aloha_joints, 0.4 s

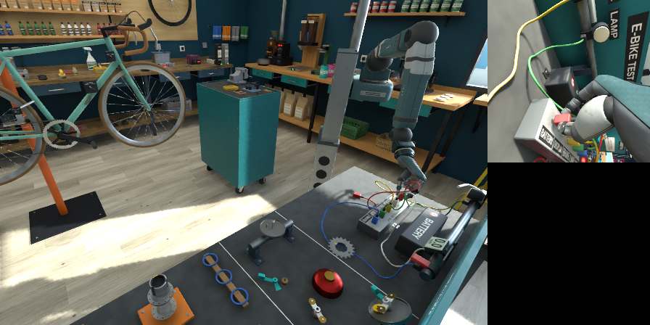R joints 77 64 106 -45 -43, 181 -577 67, -31 -48 -82, 72 -68 13, 1, tips 13 37 123, 18 61 126, 7 45 63. Torso joints 857. Base. Camera -132 -1462 597, -28 82 -49, 94 34 2
[1.344, 1.122, 1.851, -0.791, -0.749, 0.01, 0.013, 0.037, 0.123, 0.018, 0.061, 0.126, 0.007, 0.045, 0.063, 0.857, 0.000, 0.000, 0.000]

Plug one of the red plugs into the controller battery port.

[1.352, 1.131, 1.854, -0.798, -0.755, 0.00, 0.018, 0.057, 0.116, 0.020, 0.040, 0.117, 0.007, 0.044, 0.063, 0.857, 0.000, 0.000, 0.000]
